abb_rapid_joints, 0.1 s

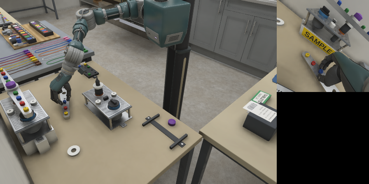R joints 85 13 -99 78 53 -59 66, 638 97 837, -1 1 -100, 97 23 -1, 19, tips 15 29 125, 23 63 126, 6 63 125, -10 41 62, -22 40 56. Torso joints 631. Base. Camera 666 937 1458, -36 -71 -60, -89 46 -1
MoveAbsJ [84.5,12.9,-99.0,78.5,53.1,-59.4,65.9], vmax, fine, tool0;
g_MoveTo 19.1;
Set_thumb [15.2,29.4,124.7];
Set_index [23.5,63.5,125.5];
Set_middle [6.5,63.5,125.2];
Set_ring [-9.6,41.2,61.8];
Set_little [-22.0,40.1,56.1];
Set_torso [631.0];
Set_base [0.0,0.0,0.0];

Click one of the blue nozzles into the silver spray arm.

MoveAbsJ [84.8,13.0,-98.8,78.8,53.4,-59.7,65.8], vmax, fine, tool0;
Set_thumb [14.5,28.9,124.6];
Set_index [23.4,63.6,125.5];
Set_middle [6.5,62.8,124.9];
Set_ring [-9.6,41.2,63.4];
Set_little [-22.1,40.1,58.1];
Set_base [0.0,-0.1,0.0];
